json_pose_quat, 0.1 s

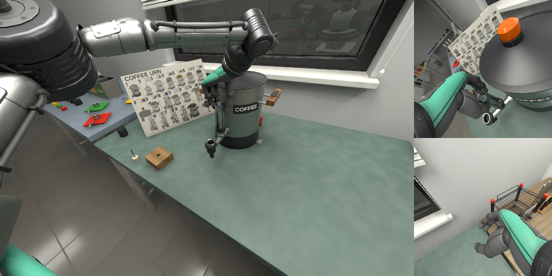R 622 -377 1135, 54 35 -77, 43 -90 -11, 35, tips 15 22 125, 24 71 126, 7 72 125, -10 40 66, -21 39 60. L 626 154 954, 0 5 -100, -49 -87 -4, 22, tips 15 -28 124, 23 -64 125, 6 -66 125, -10 -43 56, -22 -42 51. Base. Head 20 24. Camera 208 31 1179, 71 31 -63, 33 -94 -9
{"right": {"position": [0.622, -0.377, 1.135], "rotation": [0.125, -0.921, -0.189, -0.317], "gripper": 0.035, "thumb": [0.015, 0.022, 0.125], "index": [0.024, 0.071, 0.126], "middle": [0.007, 0.072, 0.125], "ring": [-0.010, 0.040, 0.066], "little": [-0.021, 0.039, 0.060]}, "left": {"position": [0.626, 0.154, 0.954], "rotation": [0.022, -0.968, 0.251, 0.008], "gripper": 0.022, "thumb": [0.015, -0.028, 0.124], "index": [0.023, -0.064, 0.125], "middle": [0.006, -0.066, 0.125], "ring": [-0.010, -0.043, 0.056], "little": [-0.022, -0.042, 0.051]}, "base": [0.000, 0.000, 0.000], "head": [0.349, 0.424]}

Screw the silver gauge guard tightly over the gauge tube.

{"right": {"position": [0.623, -0.377, 1.135], "ring": [-0.010, 0.041, 0.066]}, "left": {"rotation": [0.021, -0.968, 0.251, 0.011], "gripper": 0.008, "thumb": [0.015, -0.043, 0.119], "index": [0.023, -0.057, 0.123], "middle": [0.006, -0.058, 0.122], "little": [-0.021, -0.042, 0.051]}}
